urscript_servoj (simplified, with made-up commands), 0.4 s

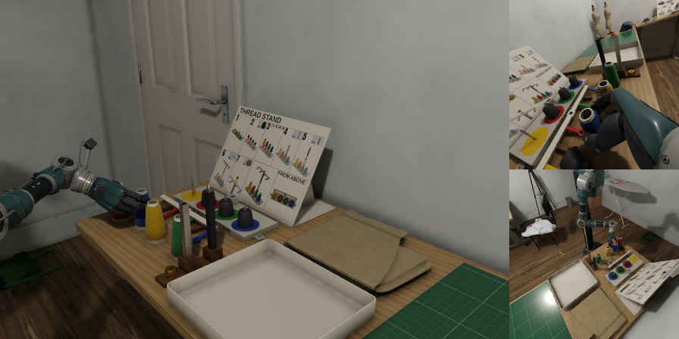R joints -12 10 -14 106 -56 -85 152, 429 -299 862, 74 -34 -58, -41 -91 1, 39, tips 15 18 125, 24 71 126, 6 74 125, -10 40 66, -22 39 59. Torso joints 806. Base. Camera -473 -1095 1384, 84 41 -35, 43 -90 -2
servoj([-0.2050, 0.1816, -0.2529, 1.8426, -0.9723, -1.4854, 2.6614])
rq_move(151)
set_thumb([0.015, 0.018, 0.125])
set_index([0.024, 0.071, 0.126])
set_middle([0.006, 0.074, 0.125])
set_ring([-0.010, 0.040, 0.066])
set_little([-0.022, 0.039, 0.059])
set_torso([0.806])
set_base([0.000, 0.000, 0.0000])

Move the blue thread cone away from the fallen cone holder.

servoj([-0.2124, 0.1820, -0.2534, 1.8524, -0.9745, -1.4880, 2.6597])
rq_move(193)
set_thumb([0.016, 0.034, 0.122])
set_index([0.023, 0.064, 0.123])
set_middle([0.006, 0.066, 0.123])
set_ring([-0.010, 0.040, 0.061])
set_little([-0.020, 0.040, 0.055])
set_base([0.000, 0.000, 0.0001])
